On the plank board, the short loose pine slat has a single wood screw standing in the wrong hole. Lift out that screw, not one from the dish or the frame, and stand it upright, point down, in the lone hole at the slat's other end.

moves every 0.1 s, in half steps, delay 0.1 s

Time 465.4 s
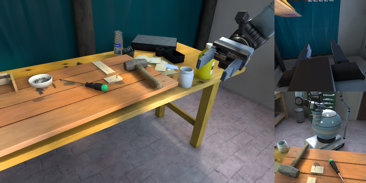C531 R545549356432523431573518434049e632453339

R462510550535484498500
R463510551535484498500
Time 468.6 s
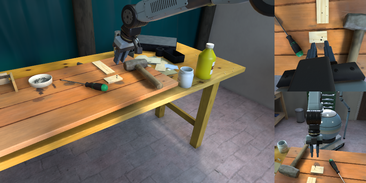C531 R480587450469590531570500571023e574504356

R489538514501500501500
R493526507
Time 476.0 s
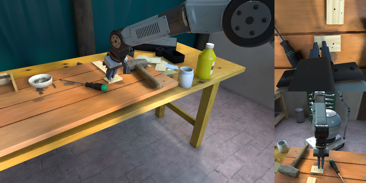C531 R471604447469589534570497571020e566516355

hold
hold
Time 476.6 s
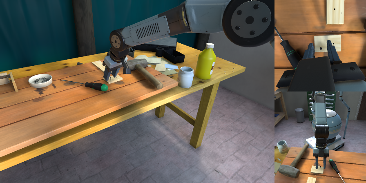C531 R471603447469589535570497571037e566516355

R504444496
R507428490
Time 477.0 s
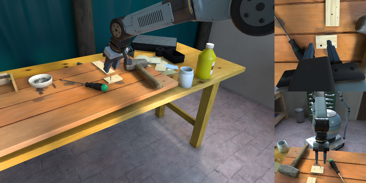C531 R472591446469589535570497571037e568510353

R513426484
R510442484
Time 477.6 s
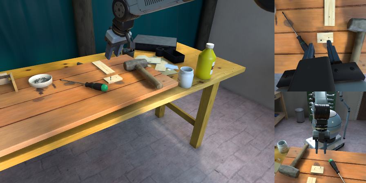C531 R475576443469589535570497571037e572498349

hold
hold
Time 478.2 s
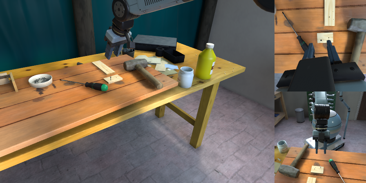C531 R474576443469589534570497571037e572498349

hold
hold
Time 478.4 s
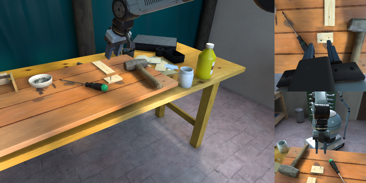C531 R474576443469589534570497571037e572498349

done
